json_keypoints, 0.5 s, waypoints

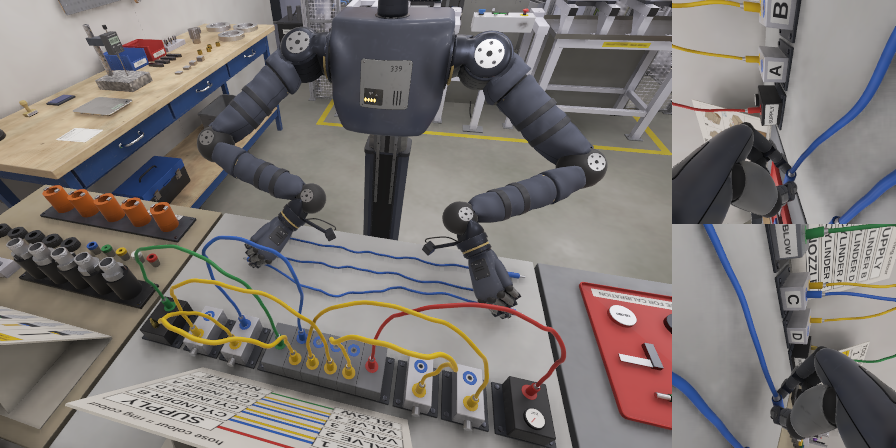R 482 -266 39, 0 -72 -69, 100 -4 5, 2, tips 14 34 124, 16 57 126, 7 45 63, -10 42 56, -22 41 51. L 494 337 39, 7 72 -69, -100 5 -5, 2, tips 14 -35 124, 17 -58 125, 7 -45 63, -10 -41 57, -22 -42 51. Base. Camera 940 94 674, -69 -20 -70, -24 97 -4
{"right": {"points": [482.2, -179.2, 122.1, 471.2, -265.4, 38.6, 493.0, -266.4, 39.6], "thumb": [13.9, 34.4, 124.5], "index": [15.9, 57.5, 125.8], "middle": [6.7, 45.0, 63.0], "ring": [-10.3, 42.3, 56.0], "little": [-21.9, 41.5, 50.9]}, "left": {"points": [485.6, 250.9, 121.7, 483.3, 338.0, 38.4, 505.0, 336.9, 39.5], "thumb": [14.1, -34.7, 123.7], "index": [16.8, -57.8, 124.6], "middle": [6.8, -45.0, 62.9], "ring": [-9.6, -41.4, 56.6], "little": [-21.8, -41.6, 51.5]}, "base": [0.0, 0.0, 0.000]}

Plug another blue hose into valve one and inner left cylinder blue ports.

{"right": {"points": [498.8, -207.9, 186.6, 489.2, -260.1, 78.5, 509.1, -261.3, 79.2], "thumb": [15.7, 46.9, 121.3], "index": [17.8, 45.3, 121.7], "middle": [6.7, 45.0, 62.8], "ring": [-10.5, 42.2, 56.3], "little": [-21.5, 41.5, 50.7]}, "left": {"points": [505.0, 281.1, 186.6, 499.5, 334.2, 78.7, 519.5, 333.7, 79.3], "thumb": [16.1, -45.7, 120.7], "index": [18.0, -48.4, 121.1], "middle": [6.8, -45.0, 63.5], "ring": [-10.6, -42.3, 55.7], "little": [-21.8, -41.6, 50.5]}, "base": [0.1, 0.0, 0.000]}
